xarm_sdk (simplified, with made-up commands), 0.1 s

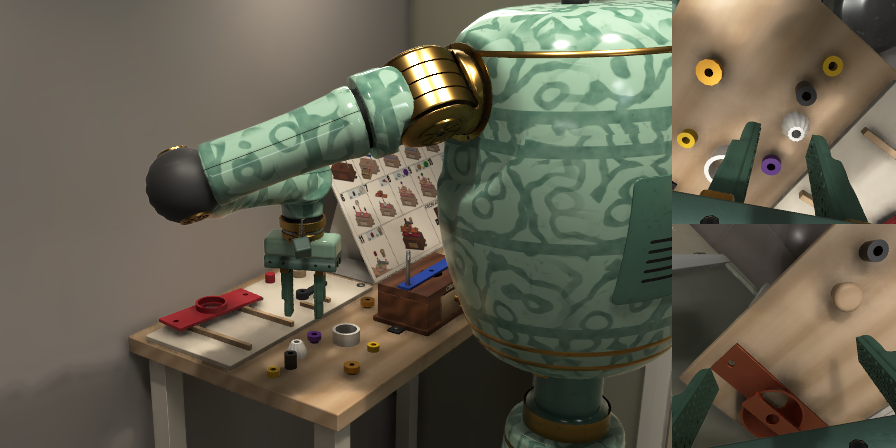R 446 -332 111, 1 0 -100, 14 99 0, 106. L 306 271 93, 0 0 -100, 69 73 0, 36. Base. Camera -888 939 697, 81 -49 -32, -52 -85 0
right.set_servo_cartesian([445.5, -331.7, 111.5, -179.8, 0.5, 171.9])
right.set_gripper_position(820)
left.set_servo_cartesian([306.0, 270.5, 92.5, -179.8, 0.1, 136.8])
left.set_gripper_position(281)
base.move(0.0, 0.0, 0.0)

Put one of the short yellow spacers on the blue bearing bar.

right.set_servo_cartesian([445.8, -331.7, 111.3, -179.8, 0.5, 171.9])
left.set_servo_cartesian([298.2, 313.0, 69.2, -179.8, 0.1, 140.3])
